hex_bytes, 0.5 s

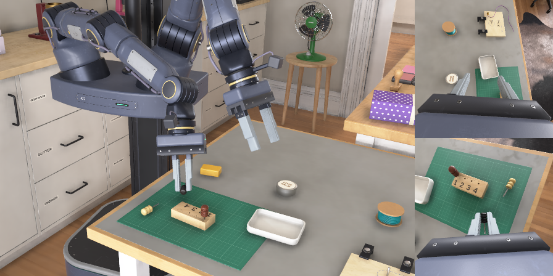R -43 564 978, 6 88 -46, -99 12 9, 15. L 129 418 923, 35 86 -37, -64 -7 -77, 64. Camera 1376, 1 41 91, 100 -2 0

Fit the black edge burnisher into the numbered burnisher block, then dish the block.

A40879730C9FA6F6CFFFF7FE8017FC8008008006A9
